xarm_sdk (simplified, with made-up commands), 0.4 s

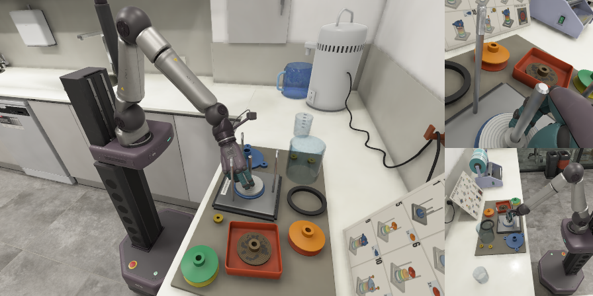R 573 -105 63, 34 12 -93, 38 -93 2, 21, tips 15 28 125, 24 64 125, 6 63 124, -10 43 56, -22 42 51. Base. Camera 689 -626 567, -29 76 -57, 94 33 -5
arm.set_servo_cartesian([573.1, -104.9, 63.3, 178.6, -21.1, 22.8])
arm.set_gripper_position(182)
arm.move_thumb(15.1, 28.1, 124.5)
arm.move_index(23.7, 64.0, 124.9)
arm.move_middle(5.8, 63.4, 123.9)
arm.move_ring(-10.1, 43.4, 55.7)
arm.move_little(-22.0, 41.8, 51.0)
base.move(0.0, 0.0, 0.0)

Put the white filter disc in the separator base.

arm.set_servo_cartesian([571.6, -103.7, 49.6, 178.6, -21.1, 22.7])
arm.set_gripper_position(47)
arm.move_thumb(15.9, 42.1, 120.9)
arm.move_index(22.7, 57.8, 123.0)
arm.move_middle(5.9, 57.3, 123.4)
arm.move_ring(-10.2, 43.7, 55.6)
arm.move_little(-21.6, 41.8, 51.0)
base.move(0.1, 0.0, 0.0)
